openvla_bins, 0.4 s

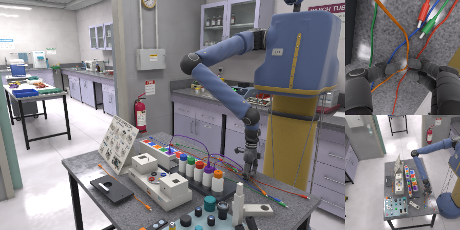R 415 340 1303, 1 96 27, 55 -23 80, 19, tips 0 -22 158, 15 20 160, -15 20 160. Base. Camera 690, -1 -96 -27

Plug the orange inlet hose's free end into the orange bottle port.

129 128 127 128 130 128 41 128 125 128 128 130 128 128 131 128 128 128 128
